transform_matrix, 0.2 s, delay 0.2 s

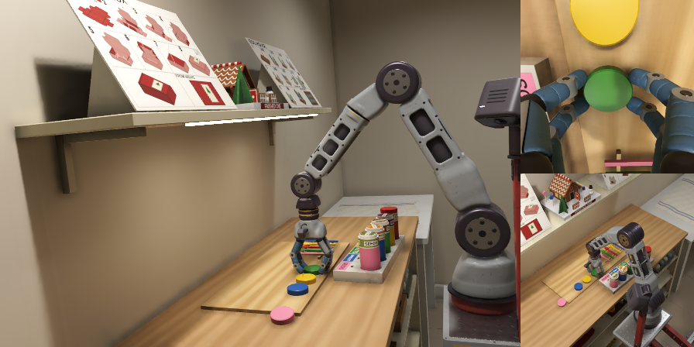R 764 -13 25, 0 0 -100, 100 -1 0, 44, tips 19 -29 147, 18 31 146, -18 31 146, -18 -30 147. Base. Camera 376 1289 467, 37 -92 -11, -93 -37 -9
matrix: 0.007 1.000 -0.003 0.764 1.000 -0.007 0.005 -0.013 0.005 -0.003 -1.000 0.025; gripper: 0.044; thumb: 0.019 -0.029 0.147; index: 0.018 0.031 0.146; middle: -0.018 0.031 0.146; ring: -0.018 -0.030 0.147
base: 0.000 0.000 0.000

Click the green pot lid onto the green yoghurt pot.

matrix: 0.006 1.000 -0.001 0.764 1.000 -0.006 0.005 -0.013 0.005 -0.002 -1.000 0.026; gripper: 0.027; thumb: 0.019 -0.017 0.143; index: 0.018 0.015 0.142; middle: -0.018 0.014 0.142; ring: -0.018 -0.013 0.142
